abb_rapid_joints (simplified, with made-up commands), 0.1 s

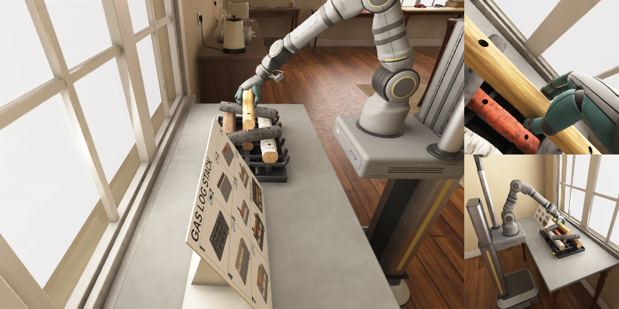R joints -1 18 -24 115 59 22 -70, 504 -117 968, 0 0 -100, 100 -1 0, 36, tips 13 15 104, 17 63 105, 3 64 106. Torso joints 575. Base. Camera 540 818 1373, 2 -83 -56, -100 -2 -1
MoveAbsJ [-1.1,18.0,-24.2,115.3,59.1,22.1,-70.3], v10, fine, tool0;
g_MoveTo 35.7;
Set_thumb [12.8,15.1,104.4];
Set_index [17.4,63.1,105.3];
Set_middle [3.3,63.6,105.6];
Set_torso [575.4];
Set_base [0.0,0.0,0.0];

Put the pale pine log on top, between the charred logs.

MoveAbsJ [1.4,19.5,-21.5,115.7,63.5,20.7,-75.0], v150, fine, tool0;
g_MoveTo 21.2;
Set_thumb [13.8,31.1,101.4];
Set_index [17.7,51.8,103.2];
Set_middle [3.4,57.4,104.2];
Set_base [0.0,0.1,0.0];
